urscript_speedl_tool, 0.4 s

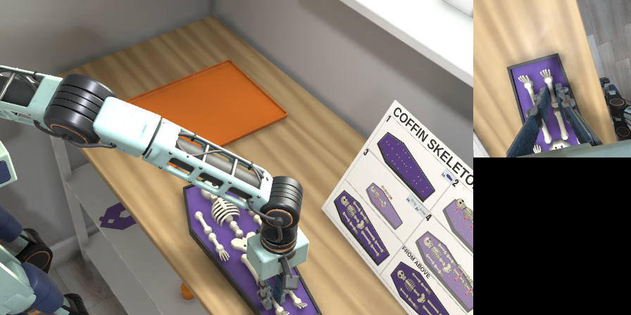R 78 1090 698, 0 100 1, -88 0 -47, 16. Base. Camera 1930, 0 71 70, 100 -1 0

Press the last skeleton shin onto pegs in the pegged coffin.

speedl(in_tool([-0.002, 0.002, -0.045, 0.00, 0.00, 0.00]), a=5)
rq_move(151)
set_base([0.000, 0.000, 0.000])
